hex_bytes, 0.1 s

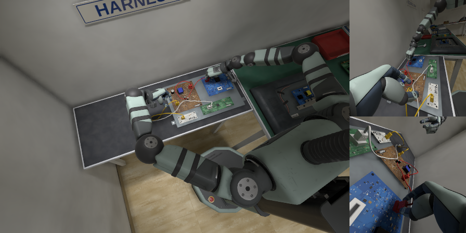R 215 938 595, -18 98 13, -98 -16 -14, 5, tips 7 26 104, 13 50 106, 6 38 53, -8 36 47. L -21 795 369, 55 80 -26, -44 1 -90, 12, tips 13 -22 104, 12 -57 105, 5 -37 62, -8 -34 55. Base. Camera 985, 1 94 35, 100 -1 0

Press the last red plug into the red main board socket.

7FF7FD8097FA829805FFF800800800800800800800800800800800800800800800800800800D91800800800800800800800800800800800800800800800
